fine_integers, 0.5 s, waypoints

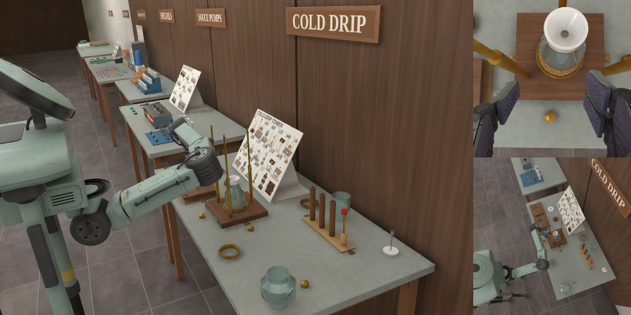R 701 307 191, 44 0 -90, 0 -100 0, 72. Base. Camera 251 -1097 854, 35 86 -38, 91 -40 -7
70146,30696,19083,-30541,5,-7155,7181,0,0,0

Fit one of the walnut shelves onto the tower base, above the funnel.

66925,40827,13083,-31161,-19,-4122,7180,0,-11,1
